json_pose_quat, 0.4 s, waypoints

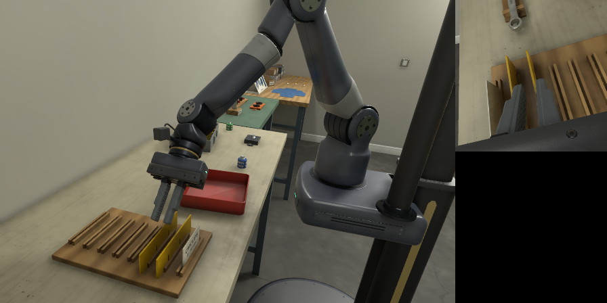R 438 409 87, 5 70 -71, 100 -5 1, 15. Base. Camera 231 855 421, 18 -91 -37, -97 -23 8
{"arm": {"position": [0.438, 0.409, 0.087], "rotation": [0.258, -0.669, -0.638, -0.281], "gripper": 0.015}, "base": [0.000, 0.000, 0.000]}

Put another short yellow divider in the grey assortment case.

{"arm": {"position": [0.439, 0.408, 0.049], "rotation": [0.261, -0.671, -0.637, -0.278]}}
